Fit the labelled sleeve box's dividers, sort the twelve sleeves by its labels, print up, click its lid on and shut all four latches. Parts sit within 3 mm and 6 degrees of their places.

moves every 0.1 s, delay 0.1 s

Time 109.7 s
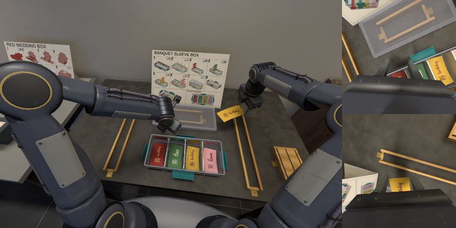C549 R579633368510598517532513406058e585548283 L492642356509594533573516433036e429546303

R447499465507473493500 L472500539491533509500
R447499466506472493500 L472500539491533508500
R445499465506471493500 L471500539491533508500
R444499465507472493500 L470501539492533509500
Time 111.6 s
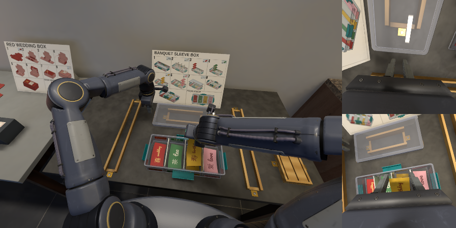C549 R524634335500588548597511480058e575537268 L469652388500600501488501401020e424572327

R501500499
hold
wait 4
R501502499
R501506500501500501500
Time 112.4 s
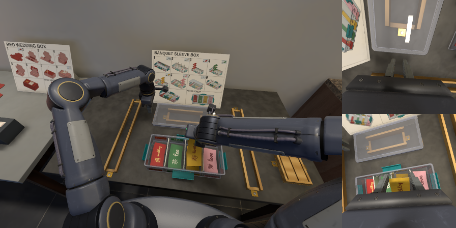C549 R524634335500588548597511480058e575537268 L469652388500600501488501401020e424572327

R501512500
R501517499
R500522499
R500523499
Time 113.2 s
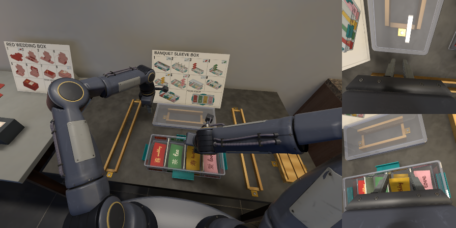C549 R525648335500587549597512480058e571540278 L469652388500600501488501401020e424572327

R500500499500500500508
hold
hold
hold
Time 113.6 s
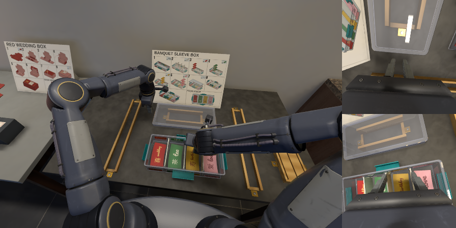C549 R525648335500587549597512480068e571540278 L469652388500600501488501401020e424572327

hold
hold
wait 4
R501492499
R501485499
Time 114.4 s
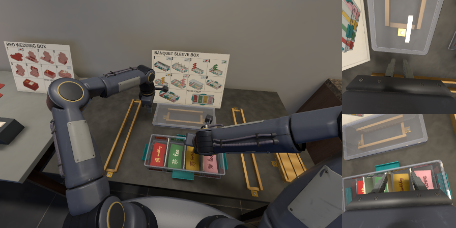C549 R525647335500587549597512480066e571539277 L469652388500600500488501401020e424572327

R504485503499496499500
R508489508497490498500
R514493516496481496500
R520498522494474493460
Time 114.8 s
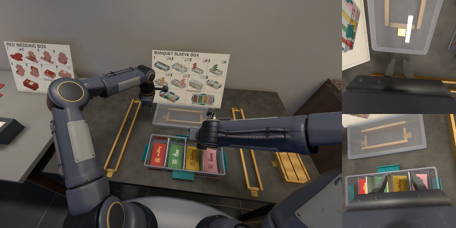C549 R528642339496589545600508494066e576539273 L469652388500600501488501401020e424572327

R524501526493470492460e529517513
R524501526493469492460e531522517
R526500526494468492500e528524519
R526500527494467491500
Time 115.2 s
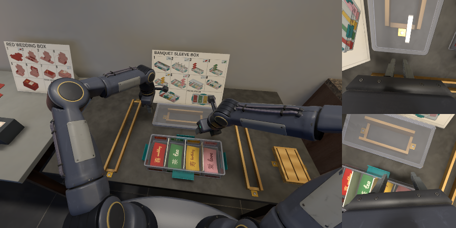C549 R538642350489594532593498538053e588548279 L469652388500600501488501401020e424572327

R528500527493466491467
R527501527493466491500 L500500499
R528501527493466491500
R527501527493467491500
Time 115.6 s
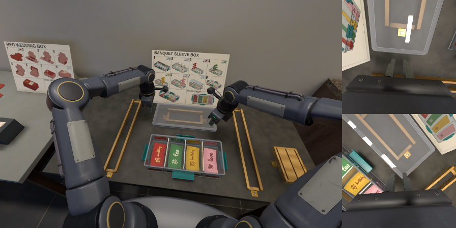C549 R550643362489598515562495578020e595559290 L469652388500600501488501401020e424572327

R527501527493468491500
R526503526494469492500
R522512521495474493500
R516521514497482495500e497525521
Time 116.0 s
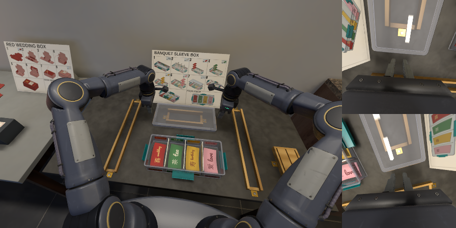C549 R561645373497600502522499597020e594570301 L469652388500600501488501401020e424572327

R509522508498490497500e499520514
R503516503500496498500e500512508
R500508500e500504503
hold
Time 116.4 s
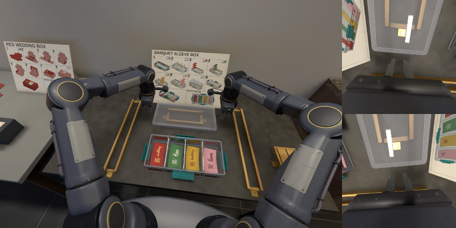C549 R564652375500600500513500599020e594576305 L469652388500600501488501401020e424572326

R500500499500500500500
hold
hold
hold
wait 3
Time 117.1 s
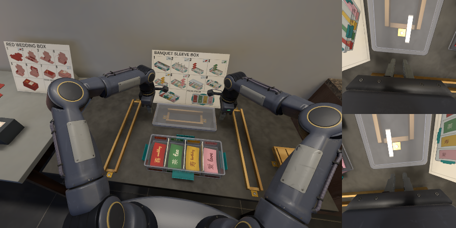C549 R564653375500600500513500599020e594576305 L469652388500600501488501401020e424572327

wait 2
R499503499 L501503499
R498507499 L502507498
R497511500 L503512498499501500500
R496512501501499500500 L503513498
R495509501 L504510498500500500500
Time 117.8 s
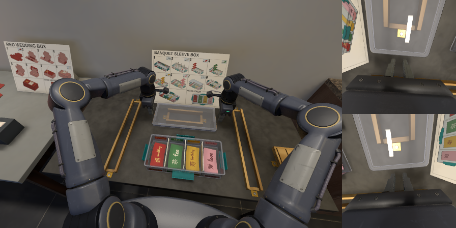C549 R563656376500600500513500599020e594578307 L470656387500600500487500401020e425574328

R494504500 L505504498
R493500500 L506500498
R493499500 L506499498
R495498500500500500500 L505498499
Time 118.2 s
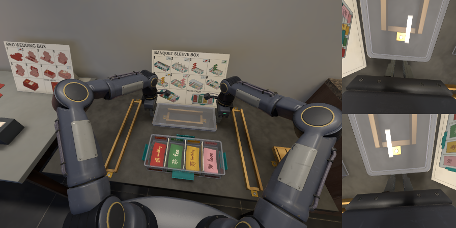C549 R561658376500600500512500599020e593578308 L472658387500600500488500401020e426574329

R494496499 L506496499
R494488499 L506488498
R494480497 L505480495
R494474489 L505474487
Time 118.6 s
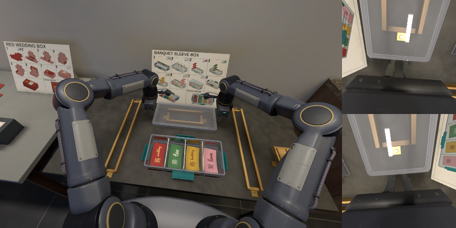C549 R561655376501600500513500599020e592576306 L472655387499600500488500401020e426572327

R493472478 L504472477
R492476464 L503476463
R491483452e513476469 L502483451
R491491446e513477466 L502491445
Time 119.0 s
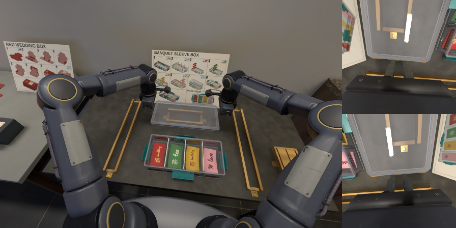C549 R560646365501600500513500599020e596566296 L471646376499600500488500401020e421562318

R491496444e510477464 L501496442
R491498444e506477464 L501498442
R491499443e503477463 L501498442
R491499444e499477462 L501498443
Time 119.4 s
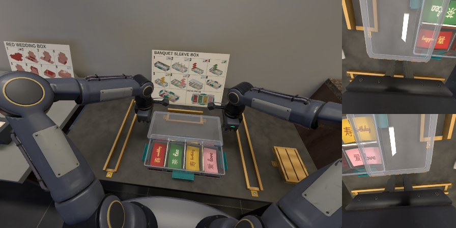C549 R558645341501600500512499599020e599555279 L469645352499600500488500401020e416551303

R491499447e495479463 L501499446
R492498457e494483469 L502499456
R493498468 L503499467
R494499482 L503499481
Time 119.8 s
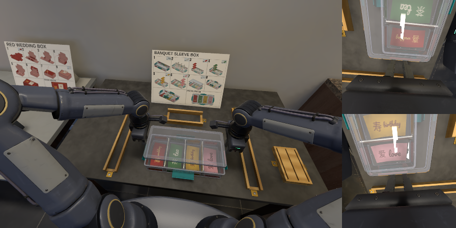C549 R557645322501600500512499599020e596547266 L468645333499600500488500401020e416544291

R495499492 L504499491
hold
L505499498
hold
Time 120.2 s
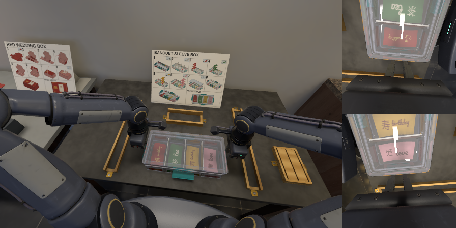C549 R556645318501600500512500599020e596546264 L468645329499600500488500401020e416543290

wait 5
R495500500 L504499498
R495502500 L504501498
R495504500 L504504498
R495506500 L504506499
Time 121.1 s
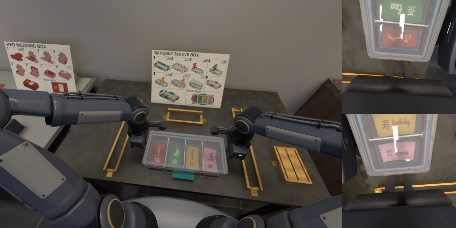C549 R556646318501600500512500599020e596547265 L467646329499600500488500401020e416544290

R495507500 L505507499
R495507500 L505508499
R495507500 L505508499
R495508500 L505507499
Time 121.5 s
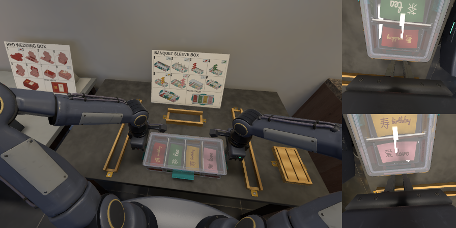C549 R556649318501600500512500599020e597548267 L467650329499600500488500401020e416545293

R495507500 L505506499
R495505500 L505505499
R495503500 L505503498
R495503500
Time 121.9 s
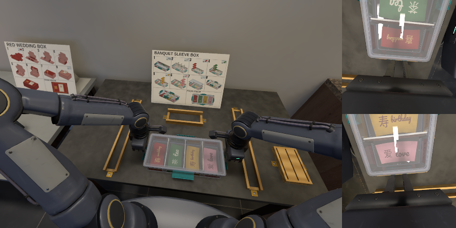C549 R556652318501600500512500599020e598549269 L468651329499600500488500401020e416546295

L504503498
R499503499 L500503499
R504502498 L495502499
R513501497500500503500 L487501500499500497500
R518500496501500504500 L482500501500500495500e487500486
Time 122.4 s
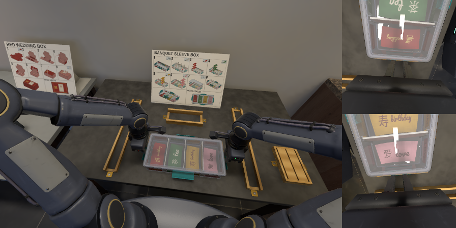C549 R558652318500600500512500599020e598549266 L466652329500600500487500401020e414546292

R514506497501500506500 L485506501500500494500
R507512499501500506500 L492512500499500494500
R503515500501500505500 L498515500499500495500
R500514499 L500514499
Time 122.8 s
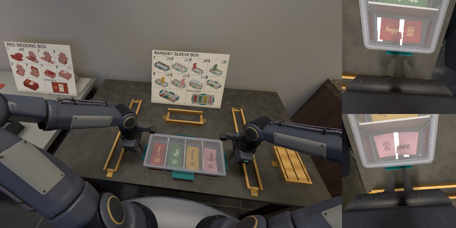C549 R563656318491600501512500599020e602551264 L461656330509600498488499401020e409548292

R500508498 L500508498
R500502499500500500500 L500502499
hold
hold
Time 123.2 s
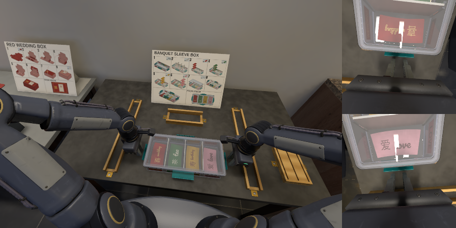C549 R563659317490599501512500599020e603552265 L461659329510599498488500401020e409549293

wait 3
R495499500 L504500499
R492500501 L507500499500499499500
R494500500 L505500499
L502499499
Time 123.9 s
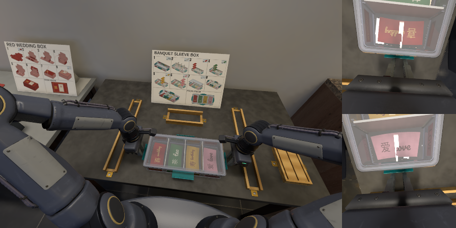C549 R561659318490599501512500599020e603552267 L463659329511599498488500401020e410549294

R499499499 L501499499
hold
hold
R499498499
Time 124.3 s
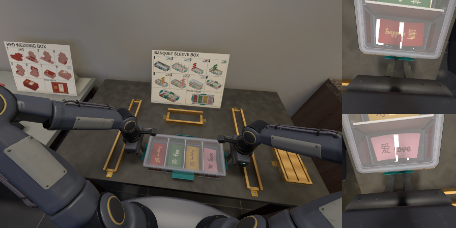C549 R561659318490600501512500599020e602552267 L463659329511599498488500401020e410549295

R500494499500500498500 L499494499501500503500
R501489499500500495500 L498489500501500506500
R501486499499500493500 L499486500501500507500
R499486500499500494500 L501486499501500506500
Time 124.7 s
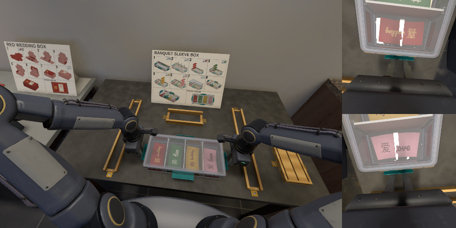C549 R561656318495600501512500599020e600550267 L462656329505600499488500401020e412547293

R497487500 L503487499
R495488500 L505488499
R492489500 L508489499
R490491500500499500500 L510490498
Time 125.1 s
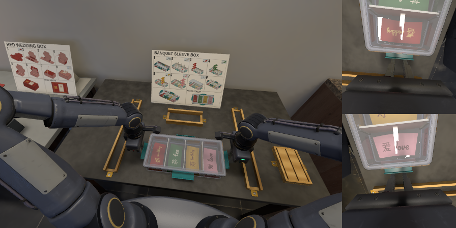C549 R561651318500600500512500599020e597547265 L463651329500600500488500401020e414545291

R488493500500499499500 L512493498500500500500
R487496501500500499500e500503508 L512496498500500501500
R488499501 L511499498
R490502500 L509501498
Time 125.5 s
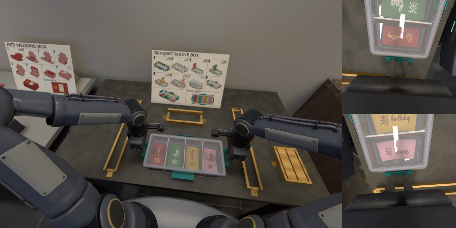C549 R557648319502600500512500599020e596547267 L467648329499600500488500401020e416545292

R493503500 L506502499
R497503500 L502502499
R497500500 L502500499
R496497502 L503496496
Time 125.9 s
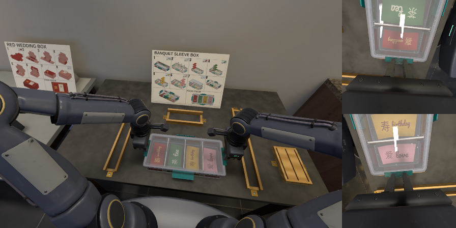C549 R554647319502600500512500599020e596548268 L469647329499600500488500401020e416545293

R490494511 L509493487
R482492522500500500480 L518492476500500500480
R471495536500500501500 L529495463
R462498546 L538498453500500499500
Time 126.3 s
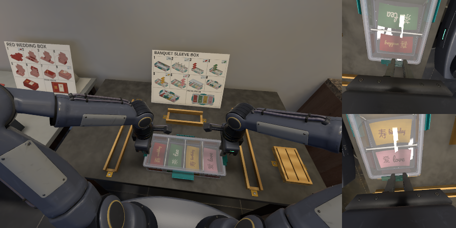C549 R549645326501600500512500599020e595552279 L475645322499600500488500401020e419543291

R456499547 L544499451
R454499542501500501500 L546499455
R452500531e472519541 L547500466499500499500
R454500519e471515533 L546500478
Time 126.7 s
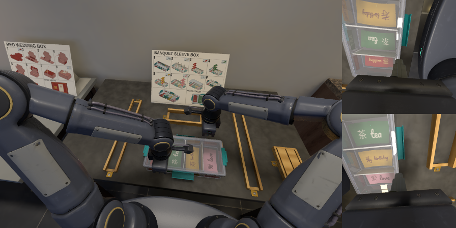C549 R530645345500600499512501599000e584561300 L494645302499600501488501401000e432542299

R463499509e476509521 L537500489
R474499504 L527499494
R486499501 L515499497
hold
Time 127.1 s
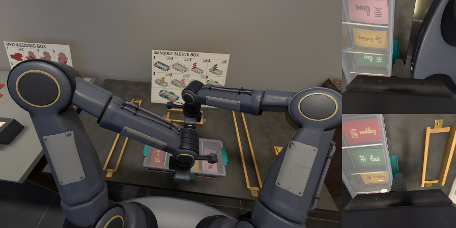C549 R515645349500600500512500599000e576563307 L508645298500600500488500401000e443544305

hold
hold
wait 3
R499500499
hold
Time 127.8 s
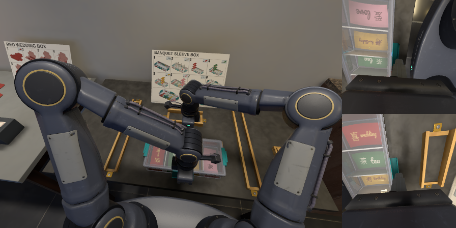C549 R515645349500600500512500599000e577563306 L509645298500600500488500401000e443545306

hold
R500499499
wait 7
R500509499 L500510499
R500519499 L500520499e511508513
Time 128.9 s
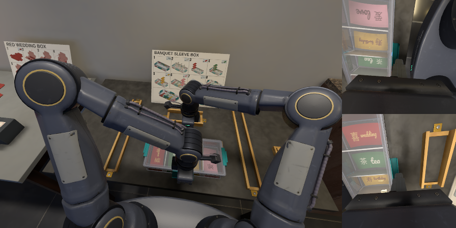C549 R515646349500600500512500599000e577564307 L509646298500600500488500401000e444545307

R500523499 L500524499e513510515
R500520499 L500521499
R500513499 L500513499501501500500
R500507500 L499507498
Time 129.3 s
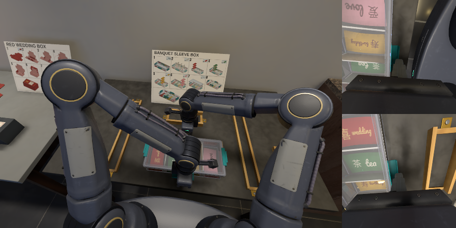C549 R515655349500600500512500599000e576567310 L509655297500600500488500401000e449548311

R500503505497500500500 L499503493503500499500
R501502510494500500500 L499502489506499499500
R501504507494500501500 L499504492507500499500
R500506501494500501500 L500506497506500499500
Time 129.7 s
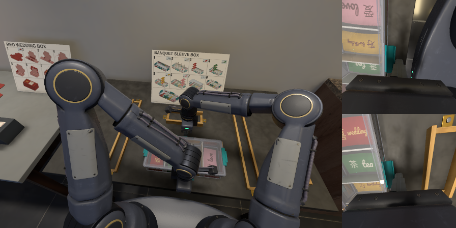C549 R515657352499600493512507599000e575571313 L508657295501600507488507401000e453546308

R499505496496500500500 L500505502504500500500
R499501494 L500502505
R499499494 L500500504
R500499497 L500499502
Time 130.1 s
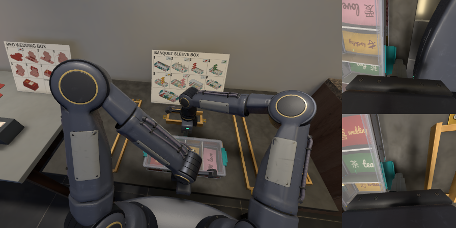C549 R515658351499599490512510599000e575572313 L509658296501599510488511401000e454546308

hold
hold
hold
R500494498504500500500 L500494499496500500500
R500489499509500499500 L500489499492500501500
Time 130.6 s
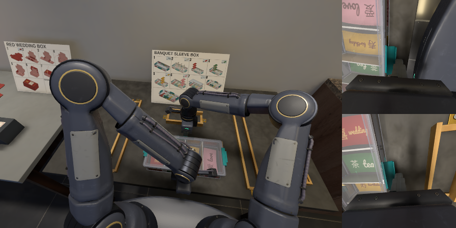C549 R515658351499600491512509599000e575571313 L509658296501600509488509401000e453546309

R499487498507500499500 L500487500493500501500
R499488497503500499500 L500487501496500500500
R499489495501500500500 L500488503
R499489493 L501489505
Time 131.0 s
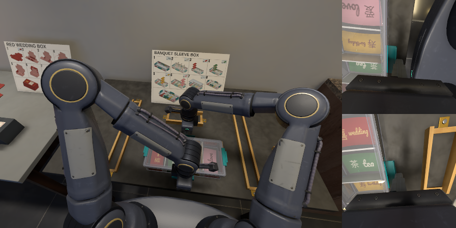C549 R515653351500600500512500599000e575566309 L509653296500600499488499401000e448547309

R498491490e503498497 L501491508
R498492488 L501492510
R498495487500499500500 L501494511500500500500
R498498487501499500500 L501497512499500500500
